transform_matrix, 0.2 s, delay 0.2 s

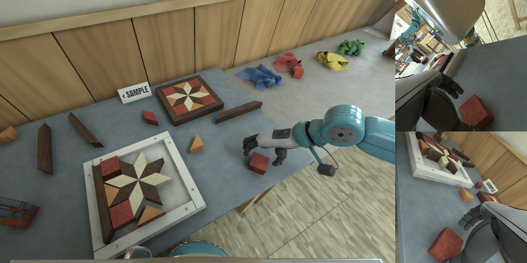R 394 -196 56, 0 0 -100, 45 90 0, 71, tips 15 4 124, 21 90 126, 4 90 126. L 242 477 55, 0 0 -100, 8 100 0, 71, tips 15 -4 124, 21 -90 126, 4 -90 125. Base. Camera 141 0 518, 61 0 -80, 0 -100 0
right matrix: -0.895 0.445 -0.001 0.394 0.445 0.895 0.002 -0.196 0.002 0.002 -1.000 0.056; gripper: 0.071; thumb: 0.015 0.004 0.124; index: 0.021 0.090 0.126; middle: 0.004 0.090 0.126
left matrix: -0.997 0.078 0.004 0.242 0.078 0.997 -0.003 0.477 -0.004 -0.003 -1.000 0.055; gripper: 0.071; thumb: 0.015 -0.004 0.124; index: 0.021 -0.090 0.126; middle: 0.004 -0.090 0.125
base: 0.000 0.000 0.000

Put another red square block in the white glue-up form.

right matrix: -0.895 0.445 -0.001 0.394 0.445 0.895 0.003 -0.196 0.002 0.002 -1.000 0.055; thumb: 0.015 0.003 0.124; index: 0.021 0.090 0.125
left matrix: -0.998 0.069 0.002 0.242 0.069 0.998 -0.003 0.476 -0.002 -0.003 -1.000 0.043; gripper: 0.065; thumb: 0.015 -0.008 0.124; index: 0.021 -0.087 0.126; middle: 0.004 -0.086 0.125
